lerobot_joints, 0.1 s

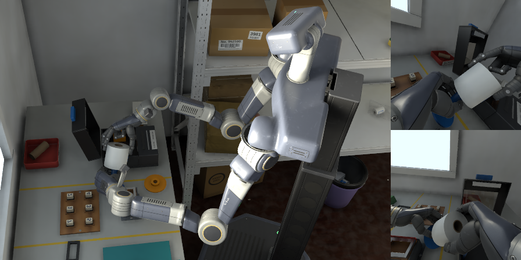R joints -35 40 13 73 12 -62 18, 579 147 143, -3 56 -83, 97 21 11, 74, tips 15 4 125, 23 94 127, 6 93 126, -10 43 56, -22 41 51. L joints 54 34 -51 68 85 -60 -4, 574 201 72, 0 -83 -55, -100 0 0, 18, tips 16 -32 124, 21 -65 125, 4 -65 125, -12 -63 121, -28 -63 109. Torso joints 588. Base. Camera 28 1259 1549, 16 -67 -72, -95 -31 7
{"right_j1.pos": -35.3, "right_j2.pos": 39.9, "right_j3.pos": 13.0, "right_j4.pos": 72.9, "right_j5.pos": 12.3, "right_j6.pos": -62.5, "right_j7.pos": 18.1, "right_grip.pos": 78, "right_thumb_x.pos": 14.9, "right_thumb_y.pos": 3.8, "right_thumb_z.pos": 124.9, "right_index_x.pos": 22.7, "right_index_y.pos": 93.9, "right_index_z.pos": 126.7, "right_middle_x.pos": 5.6, "right_middle_y.pos": 92.5, "right_middle_z.pos": 126.0, "right_ring_x.pos": -10.2, "right_ring_y.pos": 42.7, "right_ring_z.pos": 56.1, "right_little_x.pos": -21.8, "right_little_y.pos": 41.4, "right_little_z.pos": 50.9, "left_j1.pos": 54.3, "left_j2.pos": 34.2, "left_j3.pos": -51.3, "left_j4.pos": 68.1, "left_j5.pos": 84.8, "left_j6.pos": -60.0, "left_j7.pos": -4.3, "left_grip.pos": 19, "left_thumb_x.pos": 16.2, "left_thumb_y.pos": -31.9, "left_thumb_z.pos": 123.8, "left_index_x.pos": 21.3, "left_index_y.pos": -65.2, "left_index_z.pos": 125.3, "left_middle_x.pos": 3.8, "left_middle_y.pos": -64.7, "left_middle_z.pos": 124.9, "left_ring_x.pos": -12.5, "left_ring_y.pos": -63.0, "left_ring_z.pos": 121.2, "left_little_x.pos": -27.6, "left_little_y.pos": -62.7, "left_little_z.pos": 109.4, "t1.pos": 587.9, "forward.pos": 0.0, "left.pos": 0.0, "turn_left.pos": 0.0}

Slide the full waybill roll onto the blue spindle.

{"right_j1.pos": -34.5, "right_j2.pos": 42.0, "right_j3.pos": 12.8, "right_j4.pos": 70.5, "right_j5.pos": 13.2, "right_j6.pos": -64.7, "right_j7.pos": 16.9, "right_grip.pos": 62, "right_thumb_x.pos": 16.2, "right_thumb_y.pos": 35.9, "right_thumb_z.pos": 121.9, "right_index_x.pos": 21.8, "right_index_y.pos": 85.4, "right_index_z.pos": 127.7, "right_middle_x.pos": 5.9, "right_middle_y.pos": 73.8, "right_middle_z.pos": 124.2, "right_ring_x.pos": -10.4, "right_ring_y.pos": 42.9, "right_ring_z.pos": 56.0, "right_little_x.pos": -21.3, "right_little_y.pos": 41.4, "right_little_z.pos": 50.8, "left_j1.pos": 54.4, "left_j2.pos": 34.1, "left_j3.pos": -51.3, "left_j4.pos": 68.2, "left_j5.pos": 84.8, "left_j6.pos": -60.1, "left_j7.pos": -4.4, "left_grip.pos": 3, "left_thumb_x.pos": 14.2, "left_thumb_y.pos": -49.0, "left_thumb_z.pos": 117.8, "left_index_x.pos": 21.2, "left_index_y.pos": -52.4, "left_index_z.pos": 121.3, "left_middle_x.pos": 4.0, "left_middle_y.pos": -60.9, "left_middle_z.pos": 122.7, "left_ring_x.pos": -12.4, "left_ring_y.pos": -58.6, "left_ring_z.pos": 120.4, "left_little_x.pos": -27.7, "left_little_y.pos": -62.4, "left_little_z.pos": 109.4, "t1.pos": 587.9, "forward.pos": 0.1, "left.pos": 0.0, "turn_left.pos": 0.0}
